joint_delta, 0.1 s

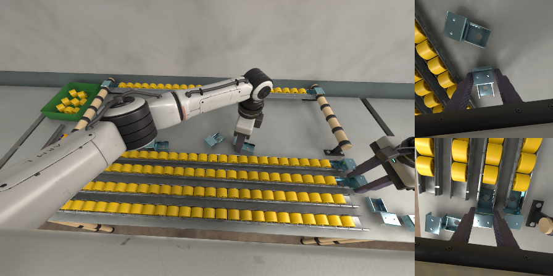R joints 49 87 -68 108 82 -72 112, 353 -464 22, 0 0 -100, 100 -1 0, 40. L joints 71 -12 -81 52 68 -88 -45, 487 -102 19, 0 -1 -100, 96 -30 0, 50. Torso joints 387. Base. Head 3 54. Camera 143 3 526, 58 3 -81, 5 -100 0

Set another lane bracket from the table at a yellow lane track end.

R500496501506496500510490 L500500500499500500500500 B500500500 E501500
